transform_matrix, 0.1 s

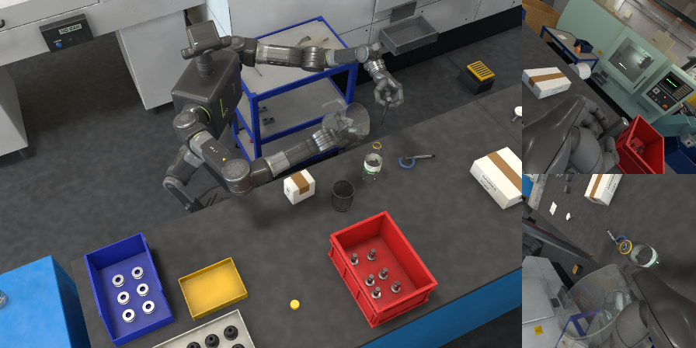R 558 -6 254, -23 95 -22, 75 3 -66, 96, tips 14 -11 122, 20 122 113, 3 117 120, -13 113 118, -28 111 98. L 679 -2 369, 4 -93 -35, -99 -7 8, 1, tips 17 -35 105, 19 -58 108, 7 -45 63, -10 -43 56, -22 -42 51. Camera 752 -1236 1641, -24 53 -81, 93 36 -5
right matrix: 0.622 0.749 -0.229 0.558 0.314 0.029 0.949 -0.006 0.718 -0.662 -0.217 0.254; gripper: 0.096; thumb: 0.014 -0.011 0.122; index: 0.020 0.122 0.113; middle: 0.003 0.117 0.120; ring: -0.013 0.113 0.118; little: -0.028 0.111 0.098
left matrix: 0.102 -0.994 0.036 0.679 -0.349 -0.070 -0.934 -0.002 0.931 0.083 -0.355 0.369; gripper: 0.001; thumb: 0.017 -0.035 0.105; index: 0.019 -0.058 0.108; middle: 0.007 -0.045 0.063; ring: -0.010 -0.043 0.056; little: -0.022 -0.042 0.051

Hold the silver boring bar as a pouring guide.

right matrix: 0.624 0.747 -0.229 0.557 0.312 0.031 0.950 -0.006 0.716 -0.664 -0.214 0.256; thumb: 0.016 0.023 0.124; index: 0.020 0.112 0.117; middle: 0.004 0.097 0.123; ring: -0.013 0.108 0.120; little: -0.028 0.112 0.096
left matrix: 0.083 -0.997 -0.004 0.692 -0.232 -0.016 -0.973 -0.034 0.969 0.082 -0.232 0.364; gripper: 0.000; thumb: 0.020 -0.055 0.093; index: 0.024 -0.036 0.090; ring: -0.011 -0.043 0.056
